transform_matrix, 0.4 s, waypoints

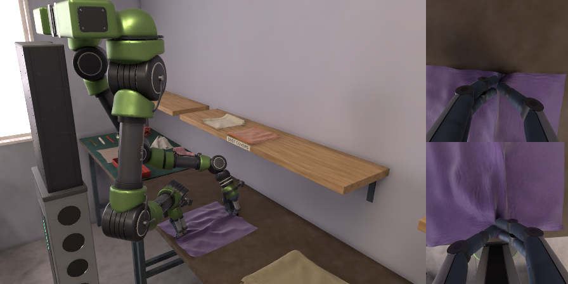R 291 -18 813, 19 -4 -98, 3 -100 5, 0, tips 0 -7 143, 12 6 145, -12 9 145. L 570 -10 814, 22 6 -97, 3 -100 -5, 0, tips 0 9 147, 12 -6 149, -12 -7 148. Base. Camera -240 -1055 1607, 52 78 -33, 83 -56 0
right matrix: 0.981 0.030 0.191 0.291 0.039 -0.998 -0.040 -0.018 0.189 0.047 -0.981 0.813; gripper: 0.000; thumb: 0.000 -0.007 0.143; index: 0.012 0.006 0.145; middle: -0.012 0.009 0.145
left matrix: 0.975 0.032 0.220 0.570 0.020 -0.998 0.056 -0.010 0.222 -0.050 -0.974 0.814; gripper: 0.000; thumb: 0.000 0.009 0.147; index: 0.012 -0.006 0.149; middle: -0.012 -0.007 0.148
base: 0.000 0.000 0.000

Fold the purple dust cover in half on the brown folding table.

right matrix: 0.981 0.030 0.190 0.289 0.038 -0.998 -0.040 -0.018 0.189 0.047 -0.981 0.829; thumb: 0.000 -0.005 0.142; index: 0.012 0.004 0.144; middle: -0.012 0.008 0.144
left matrix: 0.975 0.032 0.220 0.565 0.020 -0.998 0.056 -0.011 0.222 -0.051 -0.974 0.830; thumb: 0.000 -0.003 0.142; index: 0.012 0.004 0.145; middle: -0.012 0.000 0.145
